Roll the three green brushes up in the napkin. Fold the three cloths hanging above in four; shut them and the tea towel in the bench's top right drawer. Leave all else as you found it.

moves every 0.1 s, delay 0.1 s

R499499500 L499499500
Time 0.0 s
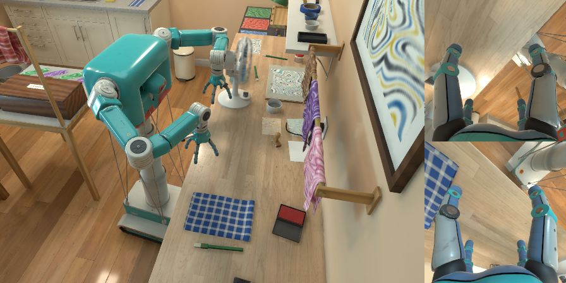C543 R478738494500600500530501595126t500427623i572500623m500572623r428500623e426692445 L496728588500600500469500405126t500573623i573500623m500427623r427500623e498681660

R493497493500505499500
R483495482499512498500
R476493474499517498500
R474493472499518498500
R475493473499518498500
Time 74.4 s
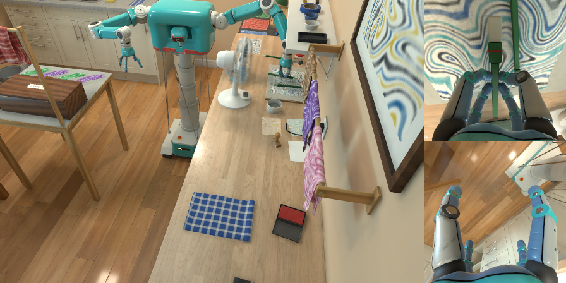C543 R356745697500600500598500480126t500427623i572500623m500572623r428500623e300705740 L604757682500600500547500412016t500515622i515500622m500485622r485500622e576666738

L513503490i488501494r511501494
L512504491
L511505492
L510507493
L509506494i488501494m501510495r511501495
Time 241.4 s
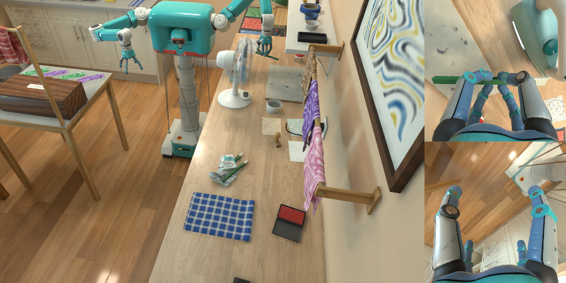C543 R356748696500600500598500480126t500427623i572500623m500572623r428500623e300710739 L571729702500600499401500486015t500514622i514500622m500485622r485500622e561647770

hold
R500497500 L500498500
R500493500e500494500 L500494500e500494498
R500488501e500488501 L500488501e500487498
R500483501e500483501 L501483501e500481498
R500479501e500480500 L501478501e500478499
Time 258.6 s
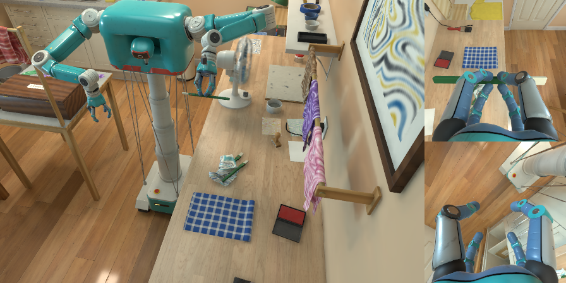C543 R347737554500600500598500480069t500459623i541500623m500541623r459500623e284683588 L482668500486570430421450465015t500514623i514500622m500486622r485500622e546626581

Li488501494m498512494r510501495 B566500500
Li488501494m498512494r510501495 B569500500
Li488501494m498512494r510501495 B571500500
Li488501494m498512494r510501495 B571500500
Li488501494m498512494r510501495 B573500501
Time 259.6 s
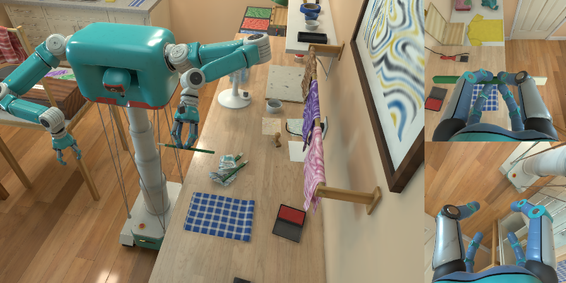C543 R332737482500600500598500480069t500459623i541500623m500541623r459500623e269683516 L467669427486571431421450465015t500514623i514500622m500486622r485500622e532626510

Li489501494m498512494r510501495 B552500501
Li489501494m498512494r510501495 B546500501
Li489501494m499512494r510501495 B539500500
Li489501494m499512494r510501495 B532500500
Li489501495m499512494r510501495 B524500500
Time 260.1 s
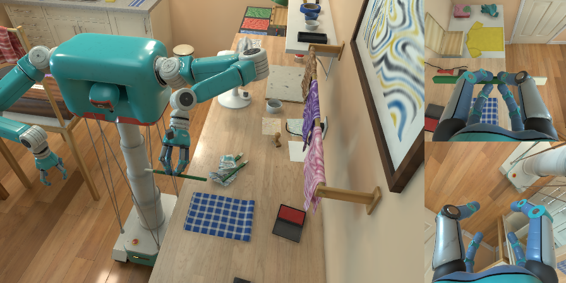C543 R327737455500600500598500480069t500459623i541500623m500541623r459500623e264683490 L462669401486571431421450465015t500514623i514500622m500486622r485500622e526626484

Li489501495m499512494r510501495 B516500500
Li489501495m499512494r510501495
Li489501494m499512494r510501495
Li489501494m499512494r510501495
Li489501494m499512494r510501495
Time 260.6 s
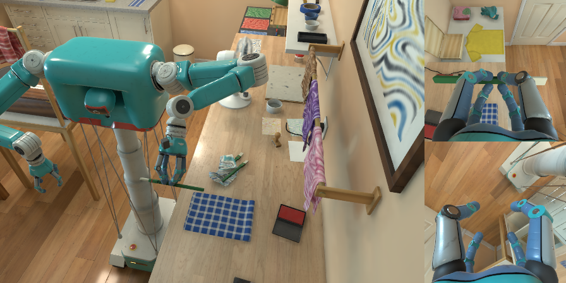C543 R326737449500600500598500480069t500459623i541500623m500541623r459500623e263683483 L461669394486571431421450465015t500514623i514500622m500486622r485500622e525626477

Li489501495m499512494r510501495
Li489501495m499512494r510501495
Li489501495m499512494r510501495
Li489501494m499512494r510501495
Li489501494m499512494r510501495
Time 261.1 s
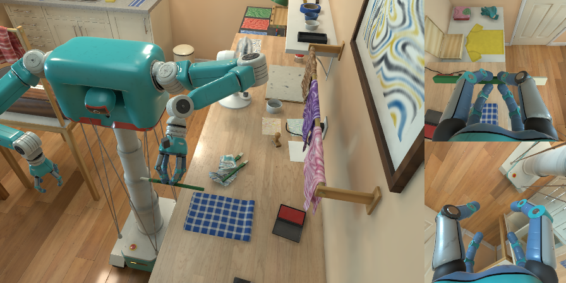C543 R326737449500600500598500480069t500459623i541500623m500541623r459500623e263683483 L461669394486571431421450465015t500514623i514500622m500486622r485500622e525626477

Li489501494m499512494r510501495
Li489501495m499512494r510501495
Li489501495m499512494r510501495 B500500502
Li489501495m499512494r510501495 B500500508
Li489501494m499512494r510501495 B500500516
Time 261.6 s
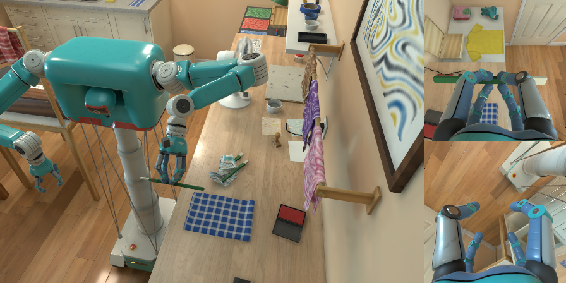C543 R326737449500600500598500480069t500459623i541500623m500541623r459500623e263683483 L461669395486571431421450465015t500514623i514500622m500486622r485500622e525626477

Li489501494m499512494r510501495 B500500523
Li489501494m499512494r510501495 B500501529
L501498502i489501495m499512494r510501495 B500502535
R501499500 L501499501i489501495m499512494r510501495 B500503540
Li489501495m499512494r510501495 B500504547
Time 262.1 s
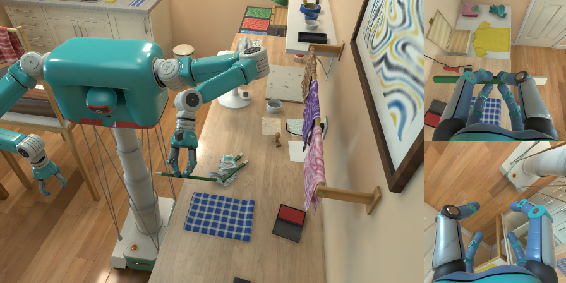C543 R332737444500600500599500488069t500459623i541500623m500541623r459500623e266683473 L471668402492570430424450458015t500514623i514500622m500486622r485500622e527626489

Li489501494m499512494r510501495 B500505552
Li489501494m499512494r510501495 B500506557
L501498501i489501494m499512494r510501495 B500508561
L501499501i489501495m499512494r510501495 B500510566
R501499500 Li489501495m499512494r510501495 B501511572
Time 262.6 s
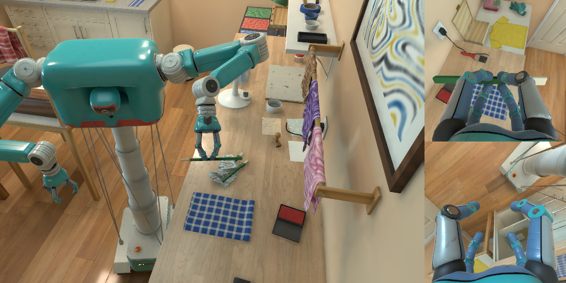C543 R346737435500600500600500508069t500459623i541500623m500541623r459500623e276683450 L491669420506571429433450445015t500514623i514500622m500486622r485500622e530626517

Li489501495m499512494r510501495 B501513575
Li489502494m499512494r510502495 B502515576
Li489502494m499512494r510502495 B503517579
Li489502494m499512494r510502495 B503519581
L501499500i489502495m499512494r510502495 B503521580
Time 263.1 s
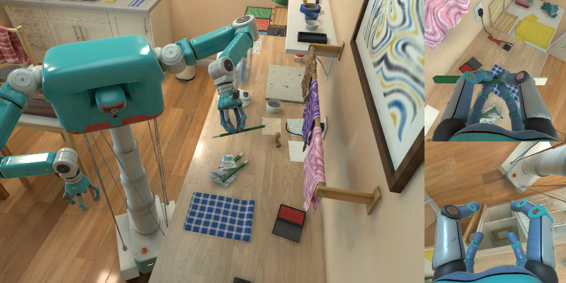C543 R370737427500600500594500535069t500459623i541500623m500541623r459500623e299683422 L513669453525571434452450428015t500514623i514500622m500486622r485500622e523625557

Li489502495m499512494r510502495 B504523580
Li489502495m499512494r510502495 B504525579
Li489502494m499512494r510502495 B503528575
Li489502494m499512494r510502495 B503530570
Li489502494m499512494r510502495 B503532574
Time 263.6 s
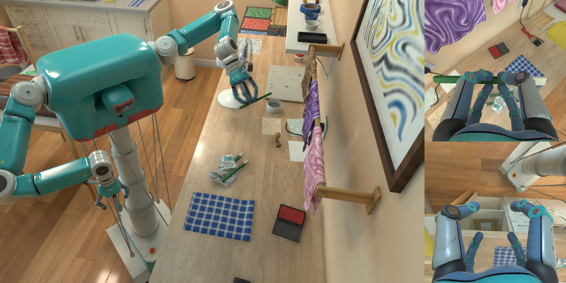C543 R400737425500600500578500563069t500459623i541500623m500541623r459500623e334683397 L527669495545571445477450417015t500514623i514500622m500486622r485500622e504625596

Li489502495m499512494r510502495 B503535570
Li489502495m499512494r510502495 B502537562
Li489502495m499512494r510502495 B501539558
Li489502495m499512494r510502495 B501542554
Li489502494m499512494r510502495 B501544551
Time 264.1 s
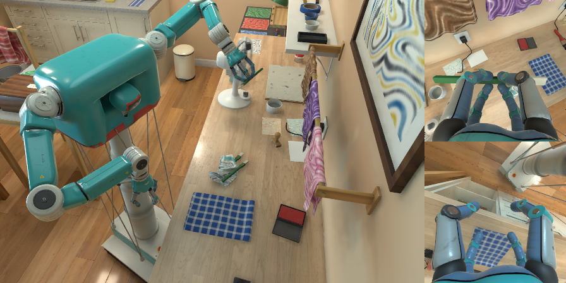C543 R429737430500600500554500584069t500459623i541500623m500541623r459500623e374683384 L528669536560571462504450413015t500514623i514500622m500486622r485500622e474625626

Li489502494m499512494r510502495 B500546548
Li489502494m499512494r510502495 B499548543
Li489502495m499512494r510502495 B499550537
Li489502495m499512494r511502495 B499552532
L501499500i489502495m499512494r511502495 B499553525
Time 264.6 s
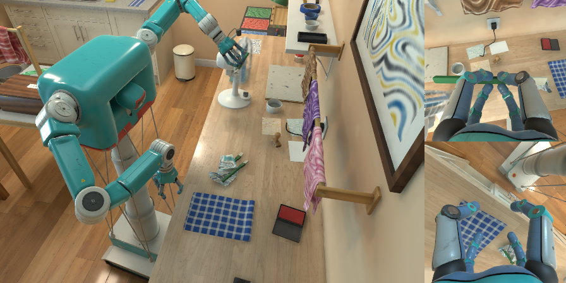C543 R449737441500600500533500594069t500459623i541500623m500541623r459500623e407683382 L521669567567570477524450417015t500514623i514500622m500486622r485500622e448625641

L501499500i489502495m499512494r510502495 B498555520
Li489502494m499512494r510502495 B497556514
Li489502494m499512494r511502495 B496557512
L497498500i489502494m499512494r511502495 B496557515
Li489502495m499512494r511502495 B496558515
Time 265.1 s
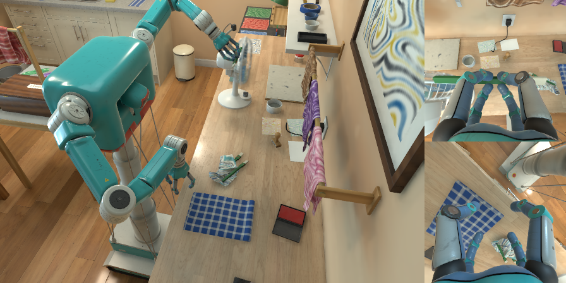C543 R459738446500600500523500597069t500459623i541500623m500541623r459500623e422683384 L517669579569571484532450420015t500514623i514500622m500486622r485500622e436626646

Li489502495m499512494r511502495 B496558511
Li489502495m499512494r511502495 B502559508
Li489502494m499512494r511502494 B515559508
R501499501 Li489502494m499512494r511502494 B530558490
L509502498i489502494m499512494r511502494 B535557479
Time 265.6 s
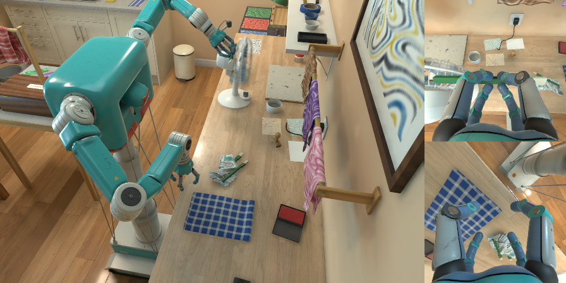C543 R464737450501600500517500599069t500459623i541500623m500541623r459500623e434683386 L513668587570570488537450422015t500514623i514500622m500486622r485500622e430626648

Li489502495m499512494r510502495 B529556478
Li489502495m499512494r510502495 B517556478
Li489502495m499512494r510502495
Li489502494m499512494r510502495
Li489502494m499512494r510502495
